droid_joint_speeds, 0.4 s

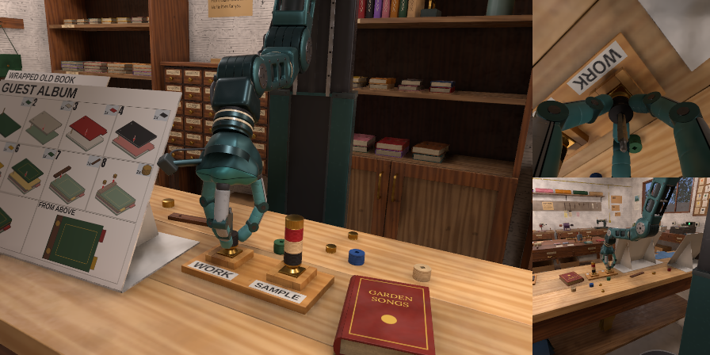R joints 2 16 72 6 -51 169, 524 -12 55, -5 -2 -100, -99 -11 5, 20, tips 0 -19 151, 16 9 152, -16 9 152. Torso joints 839. Base. Camera 1108 205 320, -93 -26 -27, -27 96 3

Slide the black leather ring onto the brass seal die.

[0.00, 0.00, 0.00, 0.00, 0.00, 0.00, 0.83, 0.000, -0.032, 0.013, 0.035, 0.029, 0.018, -0.035, 0.032, 0.018, 0.000, 0.000, 0.000, 0.000]
